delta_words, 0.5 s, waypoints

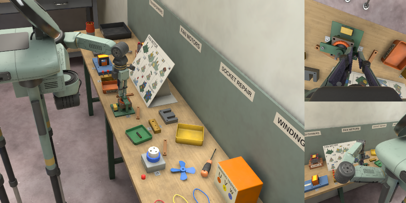R -136 945 1416, 0 100 0, -60 0 80, 14. Base. Camera 1037, 2 58 82, 100 -3 0

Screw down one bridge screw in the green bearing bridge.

R right 7 near 2 ccw 67 B500500500
